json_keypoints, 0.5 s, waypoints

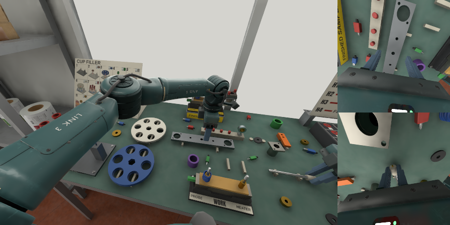R 450 -418 24, 1 30 -95, -100 1 -1, 17. L 544 -48 75, 0 0 -100, -100 -4 0, 67. Base. Camera 114 19 480, 78 17 -60, 22 -98 0
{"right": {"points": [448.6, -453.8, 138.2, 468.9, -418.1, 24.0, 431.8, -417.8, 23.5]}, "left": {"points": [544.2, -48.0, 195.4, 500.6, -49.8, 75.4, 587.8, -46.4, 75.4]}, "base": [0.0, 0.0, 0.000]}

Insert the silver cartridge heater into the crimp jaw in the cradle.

{"right": {"points": [442.9, -437.2, 183.7, 455.0, -401.5, 69.3, 434.6, -401.3, 69.0]}, "base": [0.0, 0.1, 0.000]}
